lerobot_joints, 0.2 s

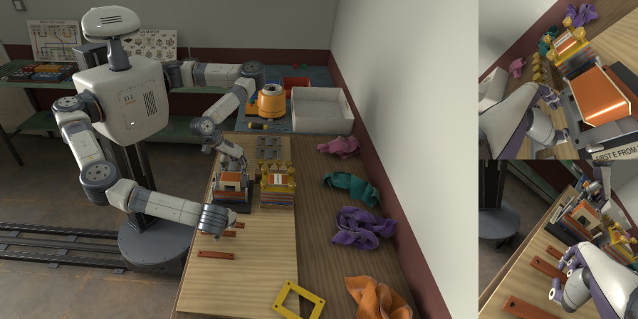R joints 79 19 -86 45 120 -87 -99, 619 -116 38, 0 0 -100, -52 86 0, 6, tips 17 32 107, 19 61 108, 7 45 63, -10 43 56, -22 42 51. L joints 94 29 -107 121 58 -101 133, 475 123 75, 0 0 -100, -76 -65 0, 44, tips 14 -17 124, 23 -76 125, 6 -76 125, -10 -40 66, -21 -39 60. Torso joints 617. Base. Camera 1062 -536 807, -51 61 -61, 77 63 -2
{"right_j1.pos": 79.0, "right_j2.pos": 19.4, "right_j3.pos": -86.2, "right_j4.pos": 45.1, "right_j5.pos": 119.6, "right_j6.pos": -87.3, "right_j7.pos": -98.6, "right_grip.pos": 7, "right_thumb_x.pos": 17.2, "right_thumb_y.pos": 31.6, "right_thumb_z.pos": 106.9, "right_index_x.pos": 18.5, "right_index_y.pos": 60.9, "right_index_z.pos": 108.2, "right_middle_x.pos": 6.7, "right_middle_y.pos": 45.2, "right_middle_z.pos": 62.9, "right_ring_x.pos": -10.0, "right_ring_y.pos": 43.2, "right_ring_z.pos": 56.1, "right_little_x.pos": -21.9, "right_little_y.pos": 41.6, "right_little_z.pos": 50.6, "left_j1.pos": 94.2, "left_j2.pos": 29.5, "left_j3.pos": -107.1, "left_j4.pos": 120.9, "left_j5.pos": 58.5, "left_j6.pos": -100.9, "left_j7.pos": 132.8, "left_grip.pos": 46, "left_thumb_x.pos": 14.5, "left_thumb_y.pos": -17.3, "left_thumb_z.pos": 124.4, "left_index_x.pos": 23.4, "left_index_y.pos": -76.0, "left_index_z.pos": 125.5, "left_middle_x.pos": 6.3, "left_middle_y.pos": -76.3, "left_middle_z.pos": 125.0, "left_ring_x.pos": -9.7, "left_ring_y.pos": -40.0, "left_ring_z.pos": 66.2, "left_little_x.pos": -21.3, "left_little_y.pos": -39.4, "left_little_z.pos": 59.5, "t1.pos": 616.6, "forward.pos": 0.0, "left.pos": 0.0, "turn_left.pos": 0.0}

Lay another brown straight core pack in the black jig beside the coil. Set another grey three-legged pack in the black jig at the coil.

{"right_j1.pos": 79.4, "right_j2.pos": 19.8, "right_j3.pos": -86.1, "right_j4.pos": 46.6, "right_j5.pos": 119.7, "right_j6.pos": -87.1, "right_j7.pos": -97.5, "right_grip.pos": 0, "right_thumb_x.pos": 18.7, "right_thumb_y.pos": 50.4, "right_thumb_z.pos": 95.9, "right_index_x.pos": 22.3, "right_index_y.pos": 42.4, "right_index_z.pos": 96.1, "right_middle_x.pos": 6.7, "right_middle_y.pos": 44.5, "right_middle_z.pos": 62.5, "right_ring_x.pos": -10.2, "right_ring_y.pos": 43.0, "right_ring_z.pos": 56.0, "right_little_x.pos": -21.2, "right_little_y.pos": 40.8, "right_little_z.pos": 51.2, "left_j1.pos": 94.7, "left_j2.pos": 30.2, "left_j3.pos": -107.3, "left_j4.pos": 121.7, "left_j5.pos": 58.7, "left_j6.pos": -100.8, "left_j7.pos": 132.9, "left_grip.pos": 45, "left_thumb_x.pos": 15.1, "left_thumb_y.pos": -19.4, "left_thumb_z.pos": 124.4, "left_index_x.pos": 23.7, "left_index_y.pos": -75.4, "left_index_z.pos": 125.5, "left_middle_x.pos": 6.2, "left_middle_y.pos": -75.9, "left_middle_z.pos": 125.0, "left_ring_x.pos": -9.8, "left_ring_y.pos": -39.8, "left_ring_z.pos": 65.7, "left_little_x.pos": -20.8, "left_little_y.pos": -39.5, "left_little_z.pos": 58.7, "t1.pos": 616.3, "forward.pos": 0.0, "left.pos": 0.0, "turn_left.pos": 0.0}
